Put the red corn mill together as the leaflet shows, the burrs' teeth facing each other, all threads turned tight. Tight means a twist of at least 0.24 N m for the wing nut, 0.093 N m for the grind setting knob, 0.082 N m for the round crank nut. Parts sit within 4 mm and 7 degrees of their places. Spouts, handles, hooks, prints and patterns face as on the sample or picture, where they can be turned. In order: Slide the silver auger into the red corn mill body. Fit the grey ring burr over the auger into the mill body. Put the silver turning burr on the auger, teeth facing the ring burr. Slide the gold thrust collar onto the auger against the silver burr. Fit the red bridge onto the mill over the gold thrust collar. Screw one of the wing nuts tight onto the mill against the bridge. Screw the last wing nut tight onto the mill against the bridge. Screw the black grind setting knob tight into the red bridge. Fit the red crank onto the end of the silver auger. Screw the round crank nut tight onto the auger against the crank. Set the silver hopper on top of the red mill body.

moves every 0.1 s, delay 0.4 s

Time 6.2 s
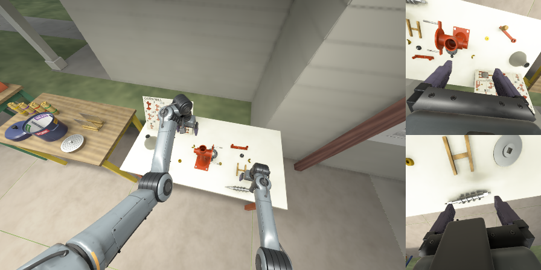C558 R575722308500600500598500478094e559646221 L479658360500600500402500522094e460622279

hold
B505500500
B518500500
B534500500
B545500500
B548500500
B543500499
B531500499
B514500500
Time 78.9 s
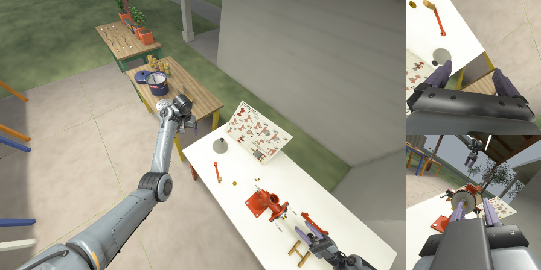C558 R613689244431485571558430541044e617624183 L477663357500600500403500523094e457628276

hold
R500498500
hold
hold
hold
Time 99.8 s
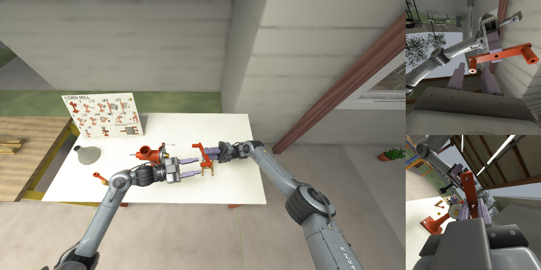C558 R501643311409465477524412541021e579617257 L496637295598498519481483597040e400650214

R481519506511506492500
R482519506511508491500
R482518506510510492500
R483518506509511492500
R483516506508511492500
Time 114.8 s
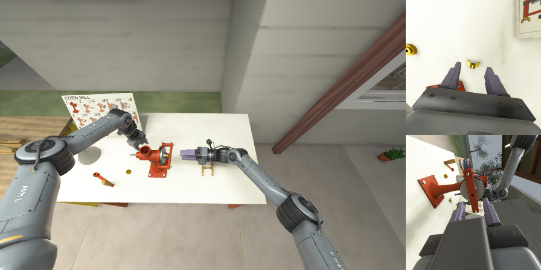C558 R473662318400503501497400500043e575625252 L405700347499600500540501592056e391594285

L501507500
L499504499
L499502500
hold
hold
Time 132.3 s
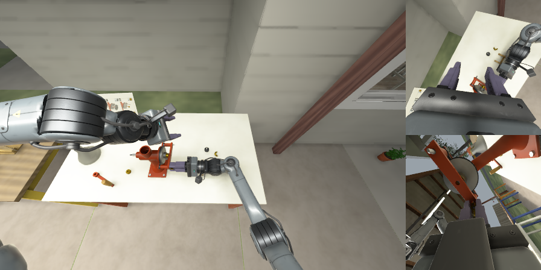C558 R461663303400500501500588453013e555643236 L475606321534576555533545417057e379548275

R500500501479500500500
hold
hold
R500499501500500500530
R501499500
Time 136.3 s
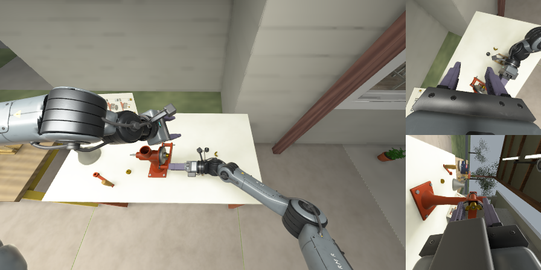C558 R461663303400499500500406466043e579627249 L475606321534576555533545417057e379548275

R500500500549500500500
R501500501542501500500
R500500500532501500500
R499500499518500500500
hold
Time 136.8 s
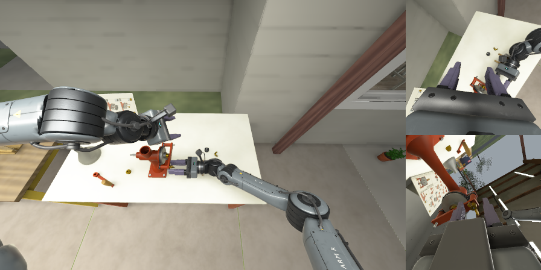C558 R461663303400500500500475403043e579621254 L475606321534576555533545417057e379548275

hold
hold
R500500500500500500460
R500500500500500500460
R500500500500500500460
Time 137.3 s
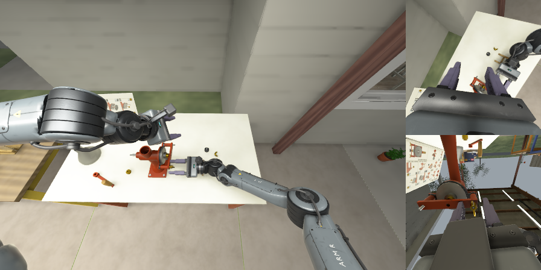C558 R461663303400500501499514401043e579618256 L475606321534576555533545417057e379548275

hold
R500500500500500500461
hold
hold
hold
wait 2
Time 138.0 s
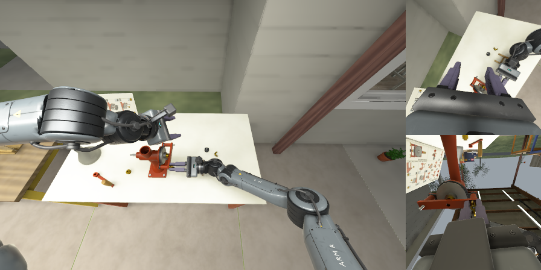C558 R461663303400500501499515401014e579618256 L475606321534576555533545417057e379548275

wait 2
R500500500492500500500
R500500500479500500500
R500500500466500500500
R500500500455500500500
R500500500449499500500
R500500500447499500500
R500500500446499500500
R500500500446499500500
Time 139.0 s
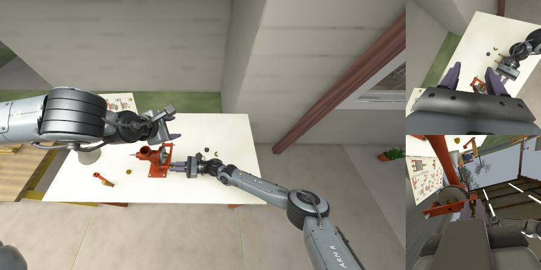C558 R461663303400500501499485401013e579620255 L475606321534576555533545417057e379548275

R500500500446499500500
R500500500447500500500
R500500500447500500500e496508494
R500500500447499501500
R500500500446499500500
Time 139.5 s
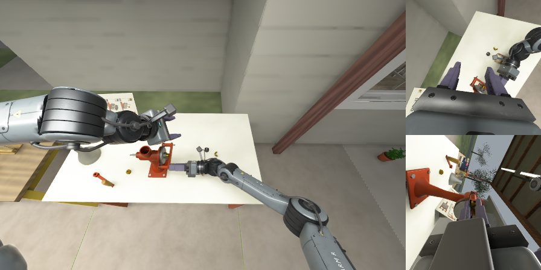C558 R461663303400500501500409459013e579626250 L475606321534576555533545417057e379548275

R500500500446499500500
R500500500447499500500
R500500500447499500500
R500500500446499500500
R500500500446499500500
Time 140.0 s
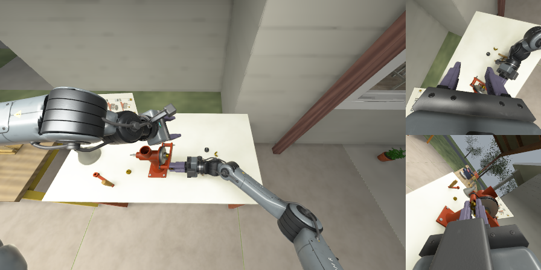C558 R461663303400500501500417556013e577632245 L475606321534576555533545417057e379548275

R500500500446499500500
R500500500447499501500
R500500500447499501500
R500500500446499501500
R500500500446499501500
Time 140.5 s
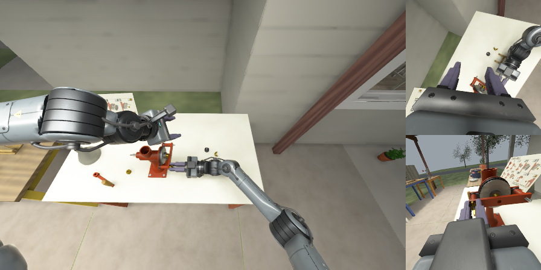C558 R461663303400500501501505600013e571637241 L475606321534576555533545417057e379548275

R500500500447499501500
R500500500447499501500
R500500500446499501500
R500500500446499501500
R500500500446499501500
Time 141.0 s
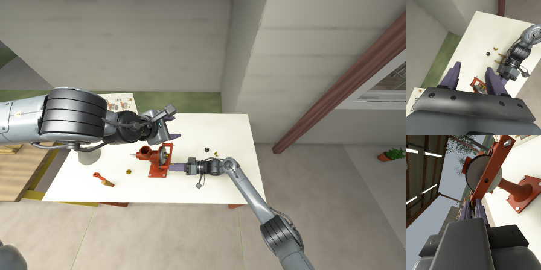C558 R461663303400500501501588548013e563641238 L475606321534576555533545417057e379548275

R500500500446499501500
R500500500447499501500
R500500500451499501500
R500500500460499501500
R500500500473500501500
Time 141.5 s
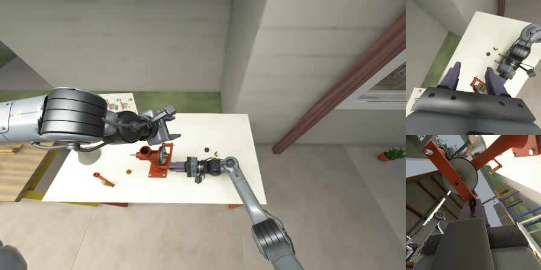C558 R461664303400501501500587451013e556643236 L475606321534576555533545417057e379548275

R500500500488500501500
hold
hold
R501500500501500500530
hold
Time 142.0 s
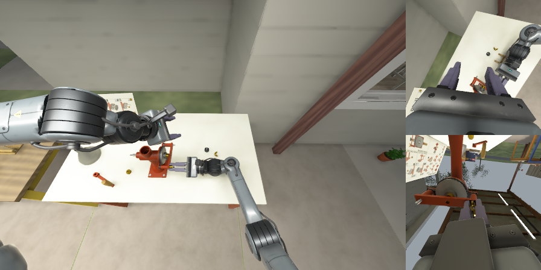C558 R460664303400500501499525403013e550643235 L475606321534576555533545417057e379548275

hold
hold
hold
hold
R500499500
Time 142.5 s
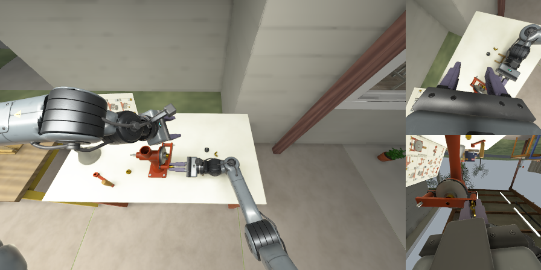C558 R460664303400500501500522403013e550643235 L475606321534576555533545417057e379548275

hold
hold
hold
hold
hold
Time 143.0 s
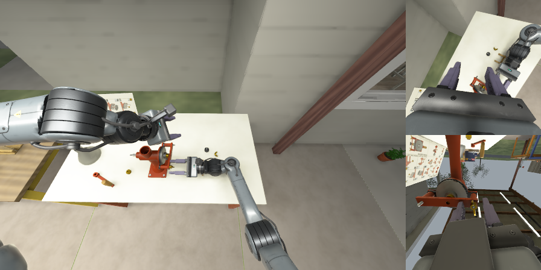C558 R461663303400500501499523403043e550643235 L475606321534576555533545417057e379548275

R500500500502500500500e505500502
R500500500513500500500e512500503
R500500500526500500500
R500500500538500500500
R500500500547500500500
R501500501550501500500
R500500500550501500500
R500500500551500499500e516497504
